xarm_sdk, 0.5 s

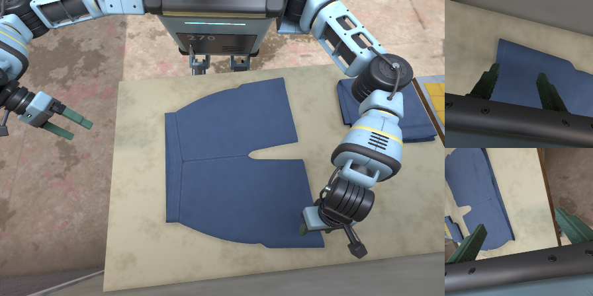R 463 -386 168, 19 59 -78, 4 -80 -60, 110. L 709 296 90, 28 3 -96, 12 -99 0, 60. Base. Camera 719 37 739, -35 -1 -94, -3 100 0
right.set_servo_cartesian([463.5, -385.6, 168.0, -142.7, -10.1, -4.7])
right.set_gripper_position(850)
left.set_servo_cartesian([708.8, 296.0, 90.4, 180.0, -16.4, 7.1])
left.set_gripper_position(464)
base.move(0.0, 0.0, 0.0)

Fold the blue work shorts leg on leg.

right.set_servo_cartesian([513.7, -283.5, 169.4, -134.1, -12.9, 3.0])
left.set_servo_cartesian([708.8, 296.2, 90.7, 179.9, -16.5, 7.1])
base.move(-0.2, 0.1, 0.0)
